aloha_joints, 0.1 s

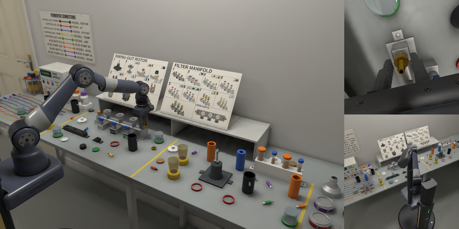R joints 22 58 49 0 72 67, 622 -226 80, 0 0 -100, -100 -3 0, 34. Torso joints 511. Base. Camera -536 -1184 853, 75 50 -43, 55 -84 -1
[0.381, 1.015, 0.863, -0.003, 1.264, 1.162, 0.31, 0.511, 0.000, 0.000, 0.000]

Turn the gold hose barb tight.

[0.381, 1.013, 0.866, -0.005, 1.262, 0.712, 0.31, 0.511, 0.000, 0.000, 0.000]
